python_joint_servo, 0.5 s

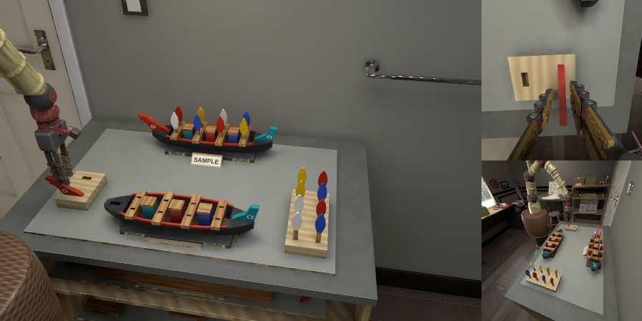R joints 0 9 40 101 0 30 -89, 507 3 125, -1 0 -100, -100 2 1, 29. Torso joints 318. Base. Camera -464 -735 966, 79 14 -59, 17 -99 -1
arm.servo_j([-0.004, 0.153, 0.695, 1.764, 0.004, 0.531, -1.553])
arm.gripper.move(0.029)
torso.move(0.318)
base.move(0.000, 0.000, 0.000)

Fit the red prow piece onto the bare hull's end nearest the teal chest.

arm.servo_j([-0.003, 0.199, 0.722, 1.744, 0.004, 0.480, -1.554])
